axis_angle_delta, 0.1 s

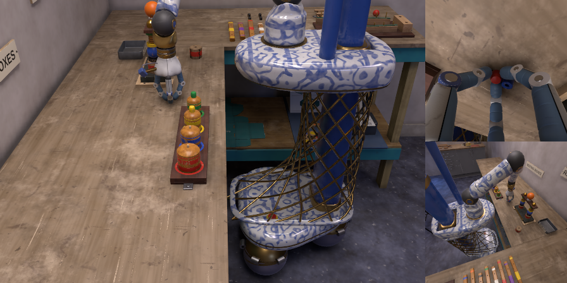R 446 181 854, 0 1 -100, 12 -99 -1, 15, tips 0 -16 145, 13 7 145, -13 8 145. Base. Camera 252 1452 1517, 4 -83 -55, -100 -3 -2

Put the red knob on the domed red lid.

position: 0.0 0.0 0.0; gripper: 0.0; thumb: 0.0 1.9 -0.9; index: -2.3 -1.4 -1.5; middle: 2.3 -1.4 -1.5
